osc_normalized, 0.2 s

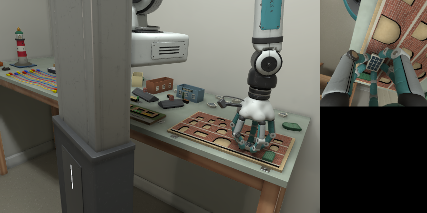R 287 -281 885, 0 0 -100, 97 -26 0, 39, tips 0 -25 146, 32 -10 146, 16 21 147, -18 26 147, -27 -9 146. Base. Camera -372 -625 1244, 61 71 -35, 77 -63 6

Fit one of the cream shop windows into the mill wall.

[0.004, 0.003, -0.022, 0.005, -0.012, -0.014, 0.50, 0.000, -0.020, 0.006, 0.029, -0.011, 0.006, 0.013, 0.032, 0.007, -0.013, 0.025, 0.006, -0.016, -0.010, 0.003, 0.000, 0.000, 0.000]
